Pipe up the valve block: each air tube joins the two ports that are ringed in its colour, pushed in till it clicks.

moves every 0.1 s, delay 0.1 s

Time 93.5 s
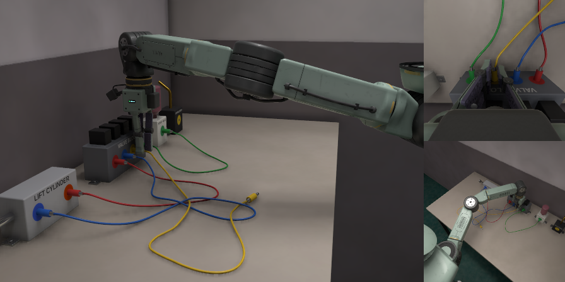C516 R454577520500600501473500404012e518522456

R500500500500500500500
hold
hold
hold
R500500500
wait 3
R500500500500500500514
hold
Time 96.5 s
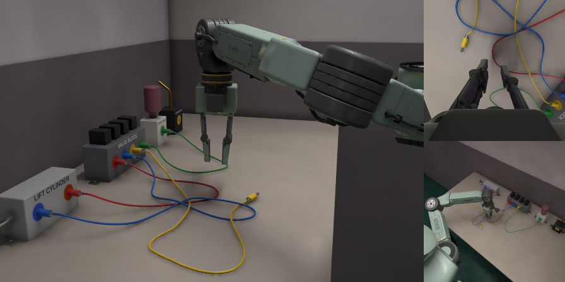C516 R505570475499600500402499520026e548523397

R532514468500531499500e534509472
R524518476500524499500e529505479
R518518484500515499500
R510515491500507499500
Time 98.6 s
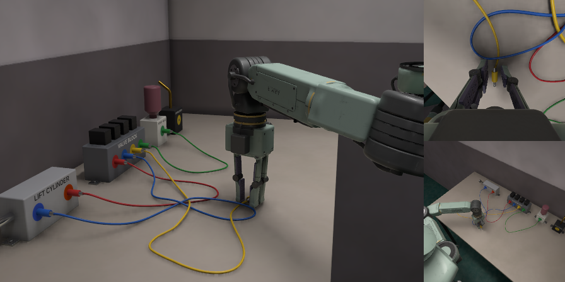C516 R518587463500600499417501556025e561533385

hold
hold
hold
hold
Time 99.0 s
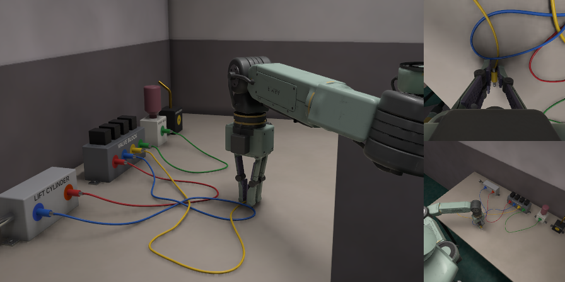C516 R518587463500600499417501556012e561533385

hold
hold
hold
hold
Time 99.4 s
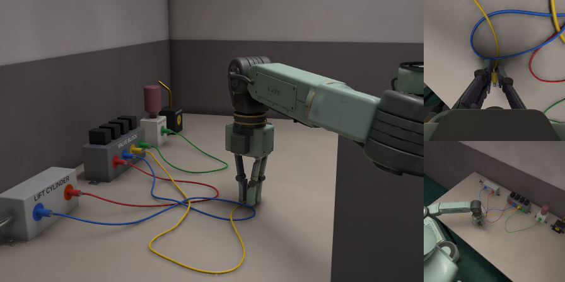C516 R518587463500600499417501556012e561533385

R500493501
R500485503500499500500
R499475511500495500500
R499469522500489500500
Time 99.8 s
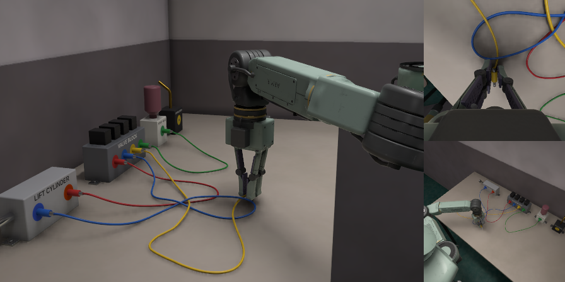C516 R517580465500600500415500553011e560529387

R498471536500484500500
R497478546500481500500
R497487553500478500500
R497495554501478500500
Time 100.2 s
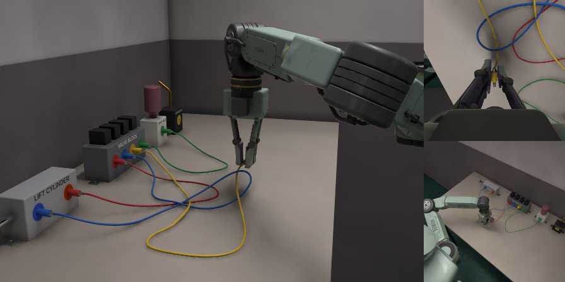C516 R516571484501600499404501527011e547517400

R496499555501478501500e464495543
R496500555501478501500e464503544
R495501556501478500500e465508548
R495501555501478500500e472503548
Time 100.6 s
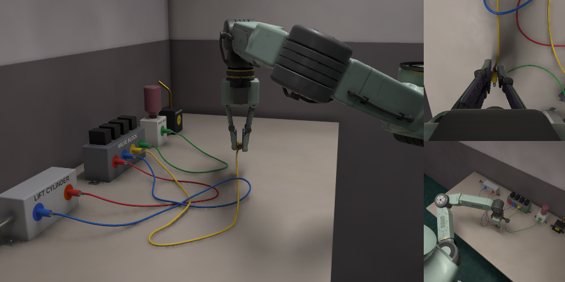C516 R514570508501600499400501494012e532516420

R494501555501478501500e479495551
R493499555500478501500e480500552
R493500555501478501500e481508553
R492501555501478500500e487505551
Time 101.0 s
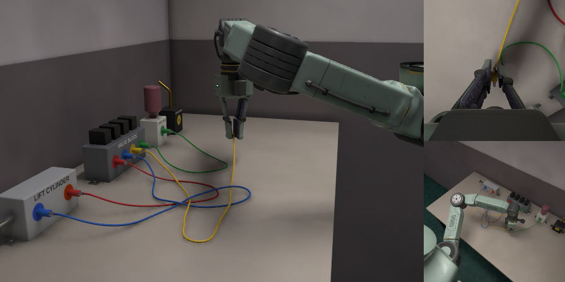C516 R511570533501600499408501462012e522517444

R491501555503478499500e493502547
R490500555507478498500e495504541
R489500554512479496500
R487500554516478494500
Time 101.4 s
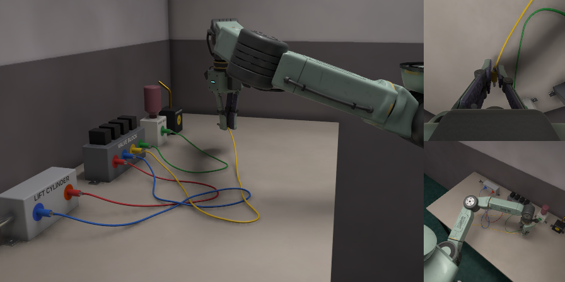C516 R507570557504599509425509434012e519519463

R485500554518478492500
R483500553518479490500
R480500552518480488500
R477502551518480487500
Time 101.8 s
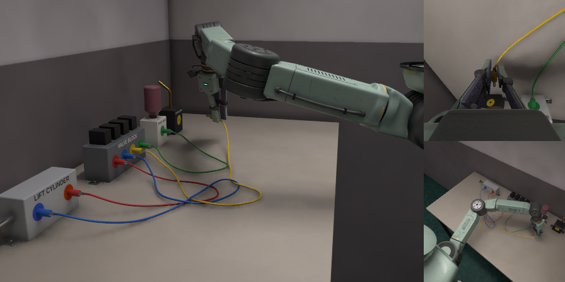C516 R500570581512592536453538420012e518527473

R474511544515483488500
R471520538512486490500
R472520527508491494500
R476514516504496498500
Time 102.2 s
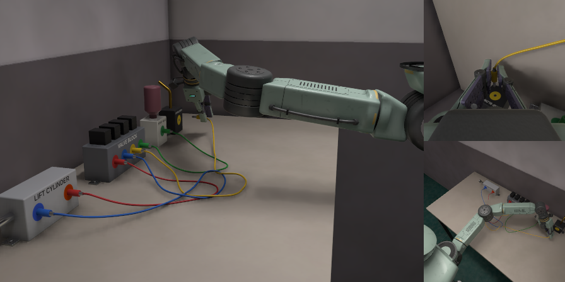C516 R489577598517582554477557421012e518538484

R483506508
R489502503
R494500500
R497500500
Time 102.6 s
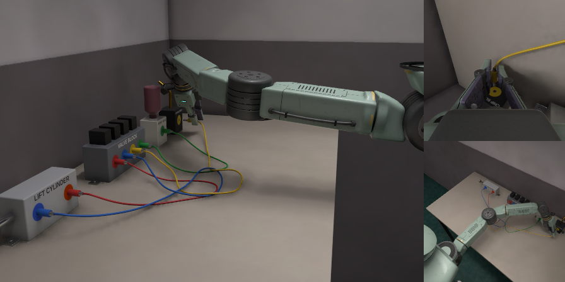C516 R484578600516582555478558421012e519540488

hold
hold
hold
R498500500
R496500501
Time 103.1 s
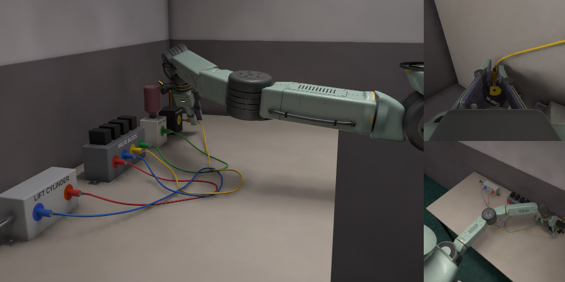C516 R484578600516582555478558421012e519540489

R495500502
R495500501
R495500501
R495500501500499501500
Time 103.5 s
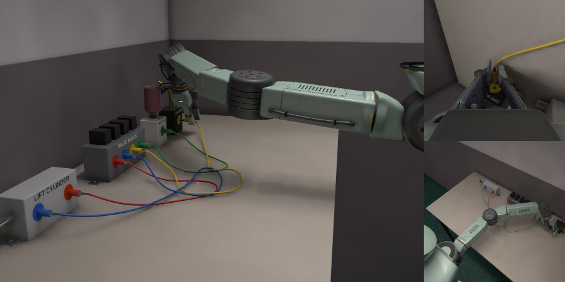C516 R481578601516582555478558421012e520540491

R496500502
R495499502
R494499502
R493499501
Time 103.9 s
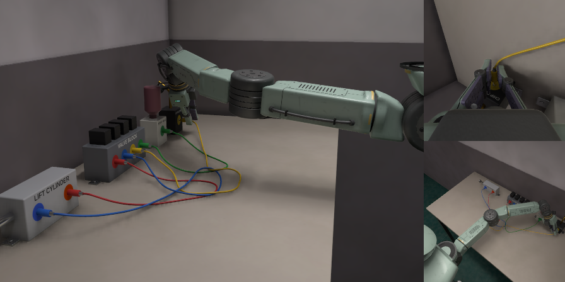C516 R480578601516582555478557421012e520540494

R492500502
R491500502
R491500501501499502500
R490500500501498502500
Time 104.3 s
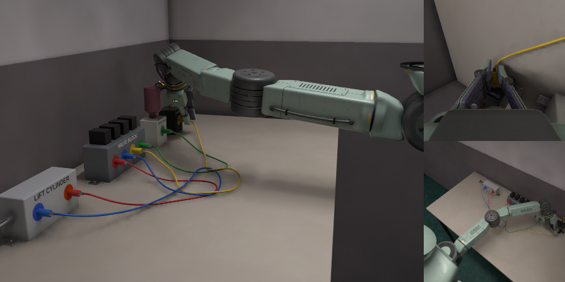C516 R478578602516582555478557421012e521540496

R488500500501497503500
R486500500
R485499500502497503500
R484499500
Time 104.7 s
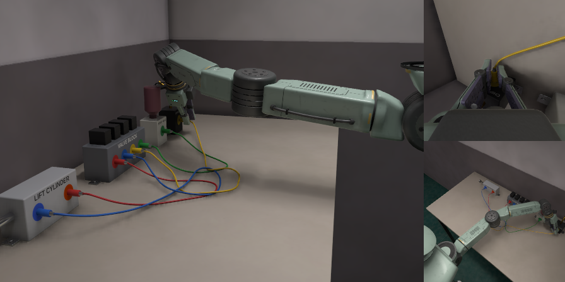C516 R478579602516582555478557421012e522540496

R485499499
hold
R486499499501496504500
hold
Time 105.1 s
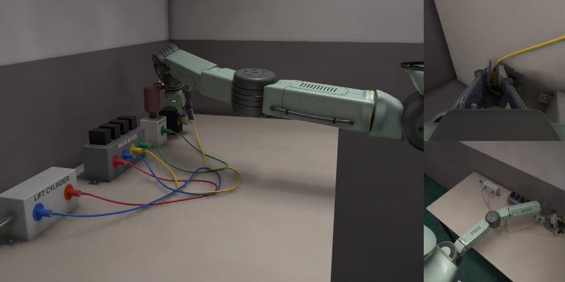C516 R477579602516582555478557421012e522540497

hold
R491499499501498502500
R496499500500499501500
R500500500500500500500
R502500500500500499500
